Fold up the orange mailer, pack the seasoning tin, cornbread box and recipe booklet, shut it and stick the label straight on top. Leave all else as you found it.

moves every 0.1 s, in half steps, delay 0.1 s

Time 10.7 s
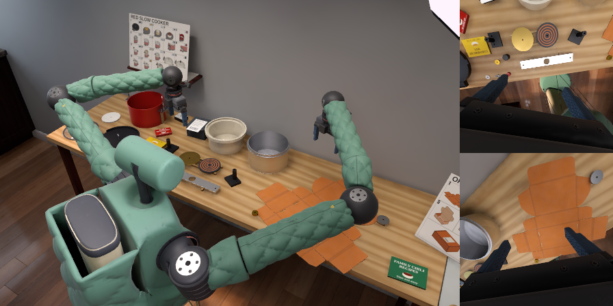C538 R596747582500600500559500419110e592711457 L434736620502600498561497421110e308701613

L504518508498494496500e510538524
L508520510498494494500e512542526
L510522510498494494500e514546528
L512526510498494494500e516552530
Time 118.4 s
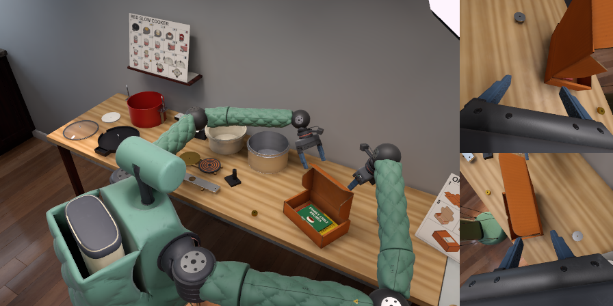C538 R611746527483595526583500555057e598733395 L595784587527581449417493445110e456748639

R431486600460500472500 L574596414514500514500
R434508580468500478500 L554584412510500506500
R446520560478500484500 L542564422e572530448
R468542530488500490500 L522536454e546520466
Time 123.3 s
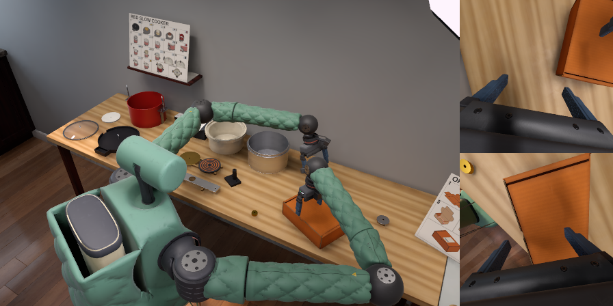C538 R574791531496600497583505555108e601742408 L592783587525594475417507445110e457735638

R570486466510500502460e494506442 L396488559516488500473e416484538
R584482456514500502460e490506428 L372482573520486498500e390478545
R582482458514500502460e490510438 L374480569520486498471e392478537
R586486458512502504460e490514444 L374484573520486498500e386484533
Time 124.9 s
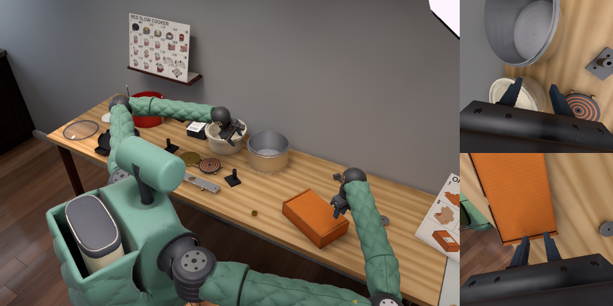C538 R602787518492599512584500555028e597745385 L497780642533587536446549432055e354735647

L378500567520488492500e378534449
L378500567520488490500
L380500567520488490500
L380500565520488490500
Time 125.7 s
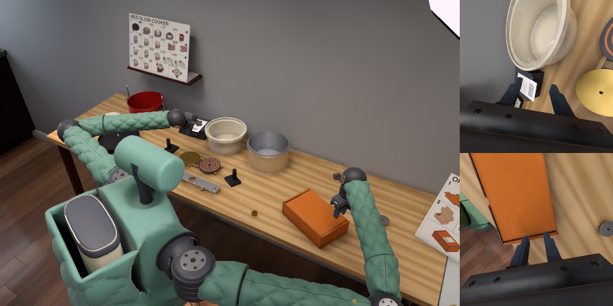C538 R602786518492599512584500555028e597744386 L445782672535568564466573441055e301749615

L468538564520490488500e490508488
L498528538514494492500
hold
hold
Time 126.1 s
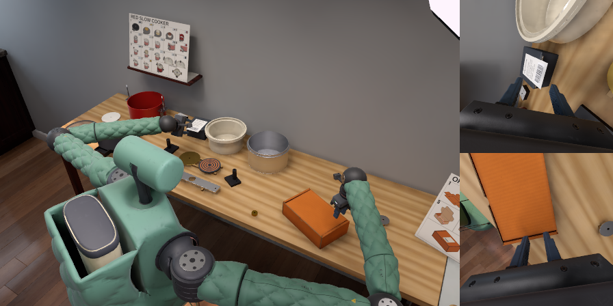C538 R602786518492599511584500555028e597744386 L434788685535556575475583449055e294753608

hold
hold
hold
L504498498
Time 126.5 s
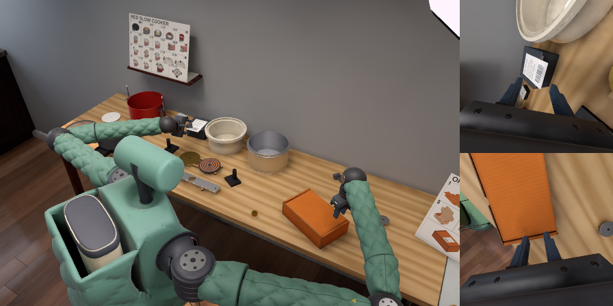C538 R602786518492599512584500555028e597744386 L434788685535556575476583449055e294753608

R502500496 L506498498
hold
hold
hold
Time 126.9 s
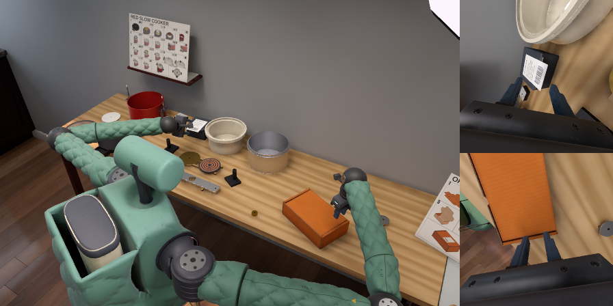C538 R603787517492599511584500555028e597744385 L435789685535556575476583449055e294753609

L508512516
L516528534
L518530538
L514522530
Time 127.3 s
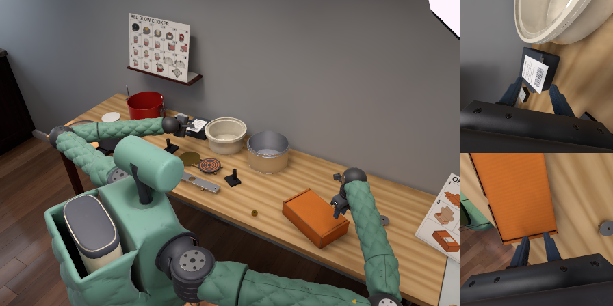C538 R602786517492599512584500555028e597744385 L437792689535556575476583450055e297752611

L508514518
L506506510
hold
hold
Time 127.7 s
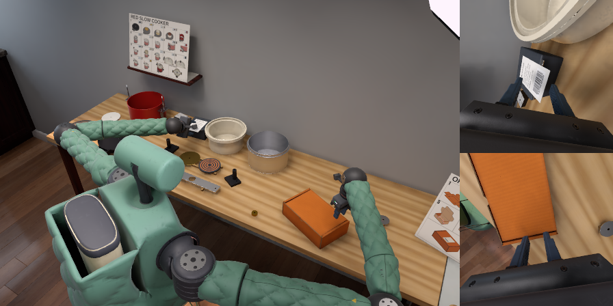C538 R602787517492599511584500555028e597744385 L439796694535556575476583449055e300750615

L498496498500500498460
L498496498500500498460
R500498498 L500496498500500500460
L500496498500500500474
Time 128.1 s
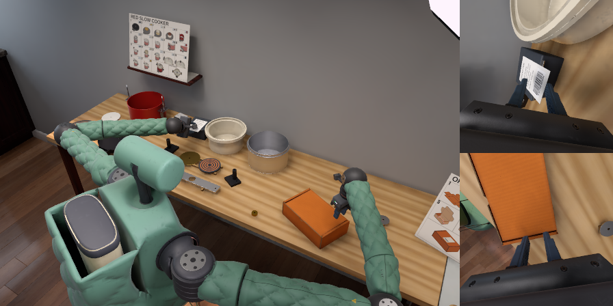C538 R602787517492599511584500555028e597744385 L440797694536556575476583449025e300750615

hold
hold
L498498496
L498486494
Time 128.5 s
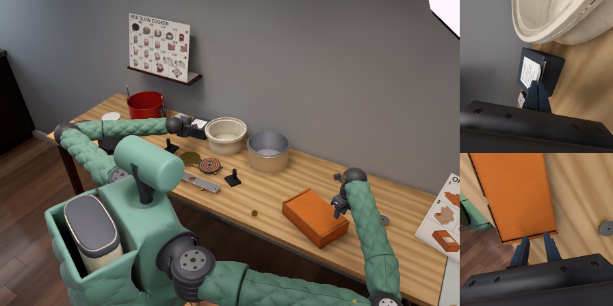C538 R603787517492599511584500555028e597744385 L440796695536555575477583450000e300750615

L498470494
L496450490
L496434486e504506502
L494426482
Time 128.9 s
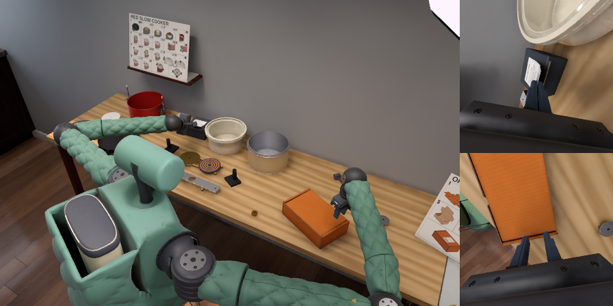C538 R602787518492599511584500555028e597744385 L439789694536556575476583449000e299751614

L492428482
L492454488
hold
hold
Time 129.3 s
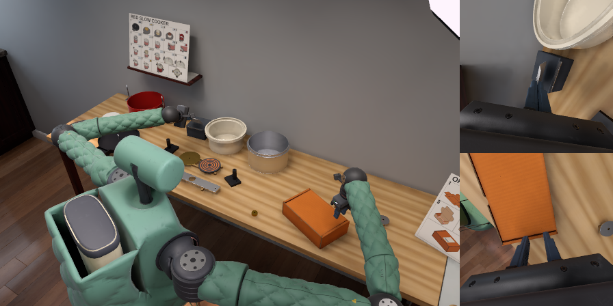C538 R603787517492599512584500555028e597744385 L438777691536556575476583449000e297751612

hold
L500450486
L506410472e514498514
L530418448500502502500e530496530
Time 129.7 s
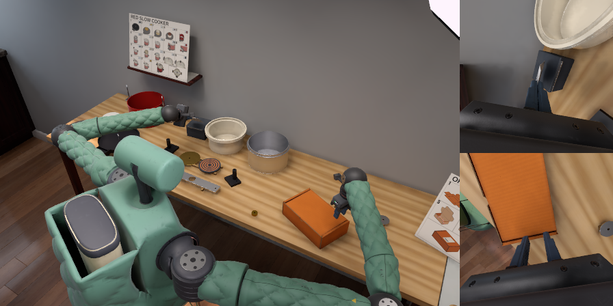C538 R603787518492599511584500555028e597744386 L438774690536556575476583449000e297751612

L560450426500506502500
L582476410500510502500
L593492400498510502500
L597500395498510502500
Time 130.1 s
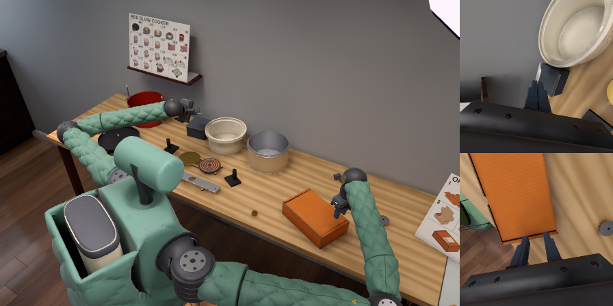C538 R603787517492599511584500555028e597745386 L449762676538557573473582450000e304749619

L595502396498510500500
L593500398498510500500
L593500398498512500500e610468565
L591498400500510500500e616460561
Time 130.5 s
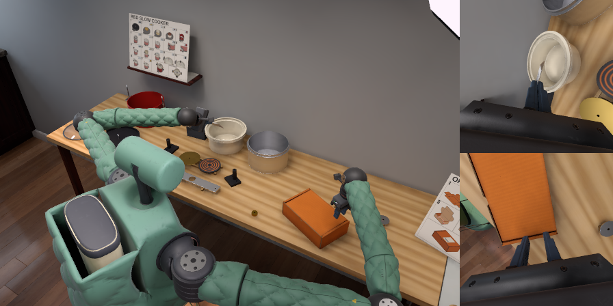C538 R603787518492599511584500555028e597745386 L470763654543558569469581451000e322743632

L591500398500510500500
L593498400500510502500
L593500400498510502500
L593500398498512500500e652462539
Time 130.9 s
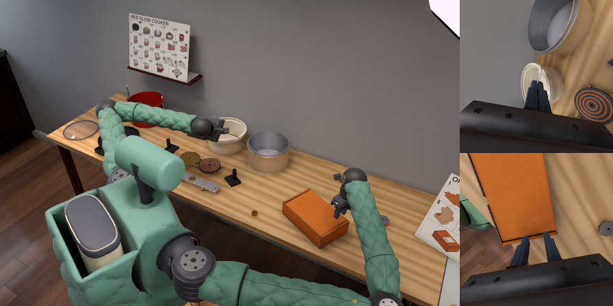C538 R603787517492599511584500555028e597744385 L493763631548558565465581454000e356734647

L591502400498512500500
L591498400500510500500
L591498400500510500500e664474511
L593500396500512498500e666474499
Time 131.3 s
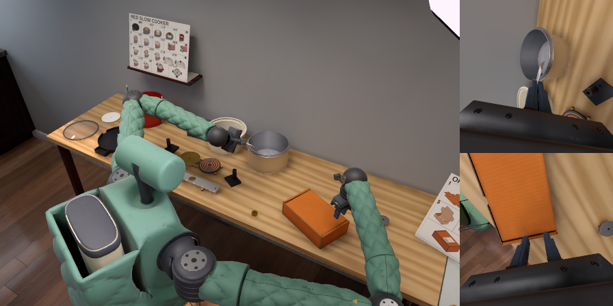C538 R603787517492599511584500555028e597744385 L513764609553559561461581456000e389726652

L593500398500512498500e660480491
L591500402500510500500e656486483
L591500400500510500500e656490473
L591500400500510498500e650494465
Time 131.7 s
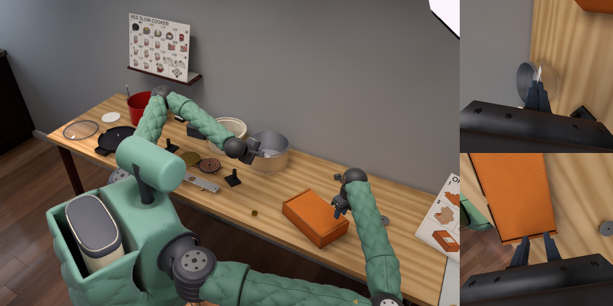C538 R603787517492599511584500555028e597744385 L534765588558559557458581459000e423722648

L589500402500510498500e640498459
L589500400502512498500e636500451
L591500400502512498500e632500443
L593500398500512498500e628502435
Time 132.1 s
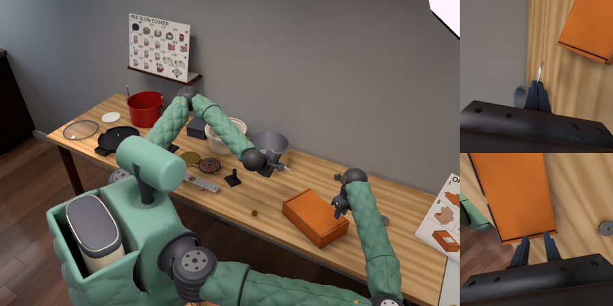C538 R603787517492599512584500555028e597744385 L552766569562558553456581462000e445720641

L589504402500510498500e616510437
L585518402502510496500e614522431
L576534410502510496500e600528433
L568554416500508498500e590540438
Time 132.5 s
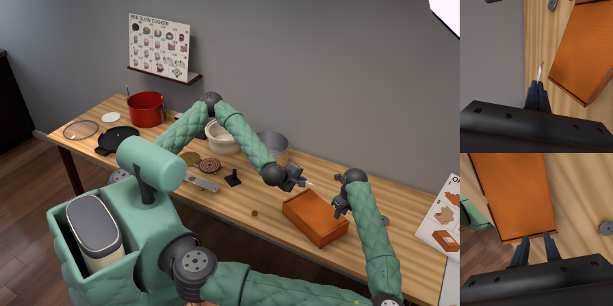C538 R603787517492599512584500555028e597744385 L575769544567557548454582467000e477722623

L556562424500506498500e580546440
L520556446
L484542468
L466538482
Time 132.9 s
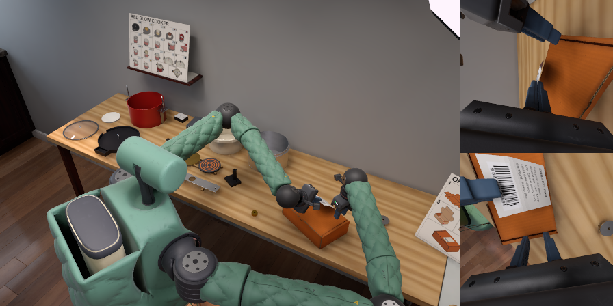C538 R603787517492599512584500555028e597744386 L584780531569556546453583469000e488727615

R492498506 L468542488500502500500
R474510530 L476544488
R452524556 L484542490e508530496
R440536570500498500500 L488536494e508524494
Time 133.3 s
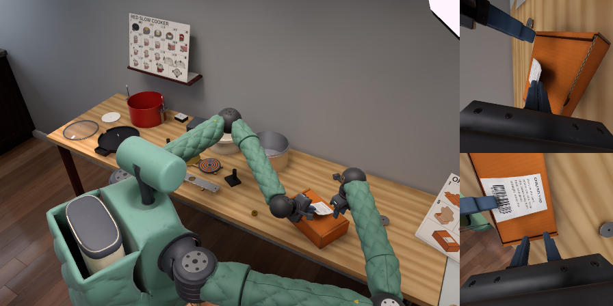C538 R601788520492599512584500555028e597745388 L578789527569556546453583469000e489734614

R442542570 L492522498
R458536548 L494510498
R478526526e504514532
R492516508
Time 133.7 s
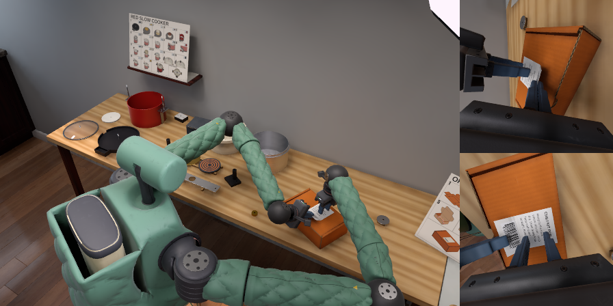C538 R590796533492599511583500555028e600748401 L577796526569556546453583469000e490737613

R496510502
hold
hold
L496498502500500500512
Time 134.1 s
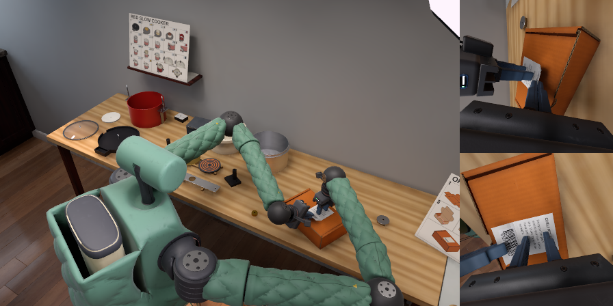C538 R589799534493599512583500555028e600749402 L577795526569556546453583470000e490737613

hold
hold
hold
L496496500
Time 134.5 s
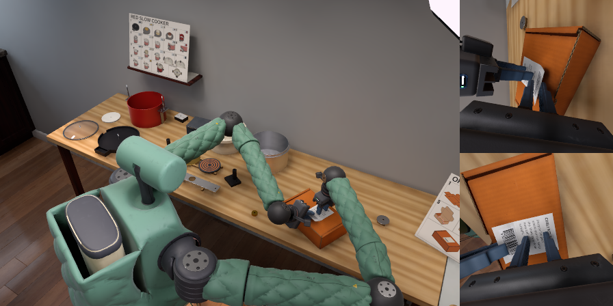C538 R589799534493599512583500555028e600749402 L577796526569556546453583469012e490737613

hold
L486486494
L468472484
R494498498 L452452474
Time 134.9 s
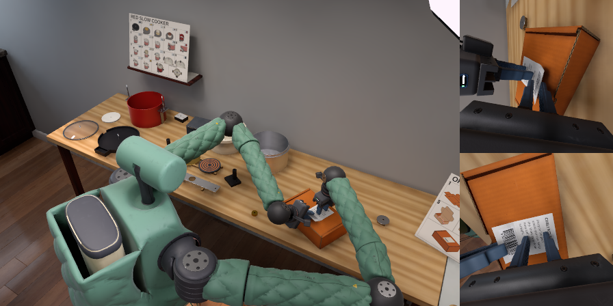C538 R589799534493599512583500555028e600749402 L576795526569556546453583470012e490736613

R490488496 L440432464e504472494
R476484486 L432434486498498502525e488466506
R456488472 L428454530496498504500
R454498472 L426470568496500508540
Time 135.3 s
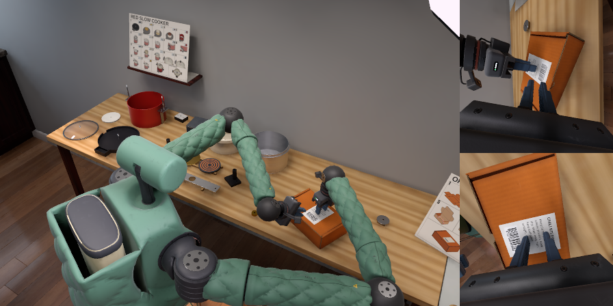C538 R587797533492599512583500555028e600748401 L565783521569556545453583469012e490730613

R472506488 L428472584494500508540
R488510498 L438474586490498512540e396492577
R496510498 L448474586488498520530e390492575
L456470588486500524534e384490567
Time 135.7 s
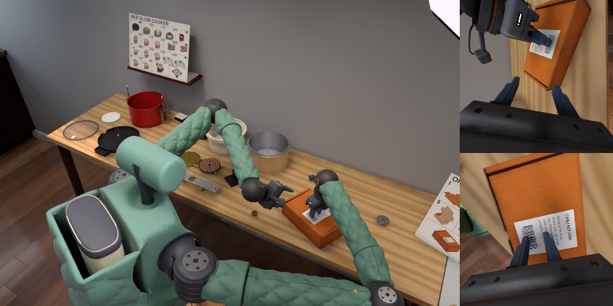C538 R581799529492599512583500555028e599749398 L549777539564565542446576464085e464726633

R500498498 L458468592484500526500
R500494498 L460466592482500526500
R500492498 L460466594482500526500
R498486500 L468472574486500520500
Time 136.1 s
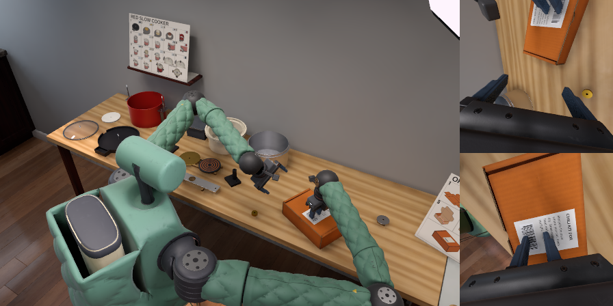C538 R582799529492599512583500555028e599749397 L540770559550580533433559456110e438725645

R496480500 L484486534
R510466484500500500520
R532448456e494478466 L500498498
R546436434500500500537e490472442
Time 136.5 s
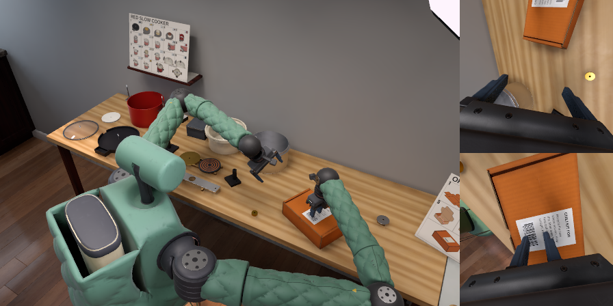C538 R582795528492599511583500555032e599748396 L537768566544585529429553453110e433725646

R548432428e486474438
R548434430500500500521
R550430434
R550434432498500500521
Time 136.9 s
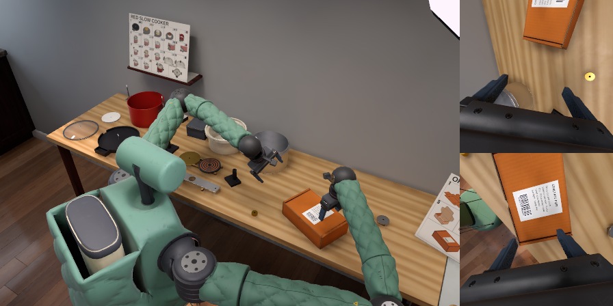C538 R593781513492599512583500555089e596742381 L537768566544585529429553453110e433725646

R550434432
R538448446
R516472474
R500492496
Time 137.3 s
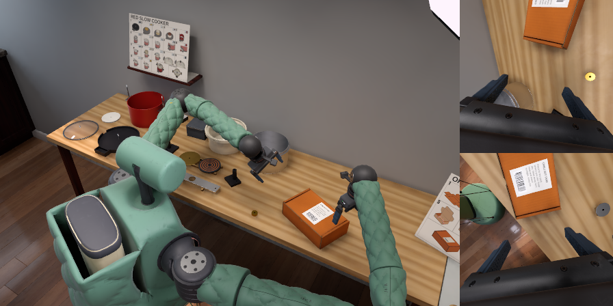C538 R604768499492599512583500555110e592739370 L538768566544585529429553453110e433725646

hold
hold
hold
hold
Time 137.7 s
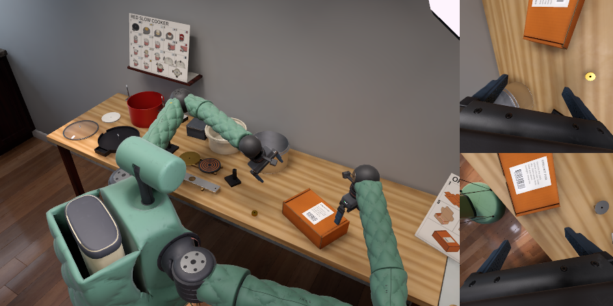C538 R604768499492599511583501555110e592739370 L538768566544585529429553453110e433725646

R494496502 L492498500
hold
hold
hold
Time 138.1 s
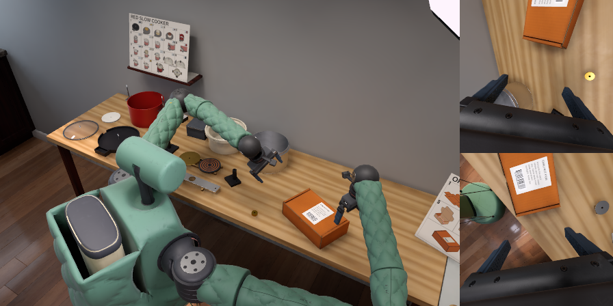C538 R604768499492599511583500555110e592739370 L537768566544585529429553453110e432725646

hold
hold
hold
hold
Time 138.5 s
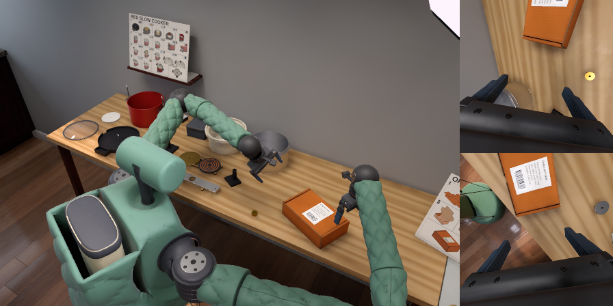C538 R604768499492599511583500555110e592739370 L537768566544585529429553453110e432725646

hold
hold
hold
hold
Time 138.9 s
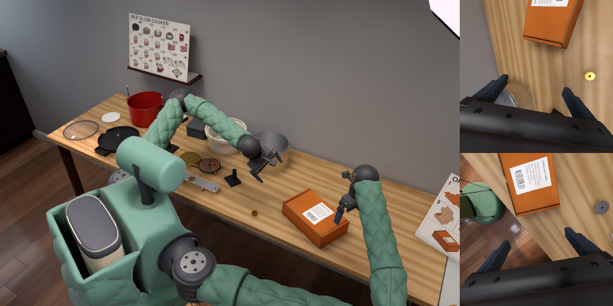C538 R604768499492599511583500555110e592739370 L537768566544585529429553453110e432725646

done
